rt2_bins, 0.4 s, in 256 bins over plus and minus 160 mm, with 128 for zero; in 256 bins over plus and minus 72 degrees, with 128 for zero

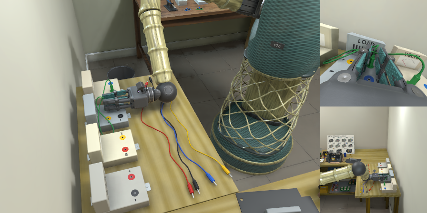R 906 -395 69, 79 -61 0, -61 -79 -1, 22. Base. Camera 1343 183 688, -59 -44 -68, -60 80 0

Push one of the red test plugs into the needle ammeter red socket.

0 121 134 128 128 128 128 205 128 128 128
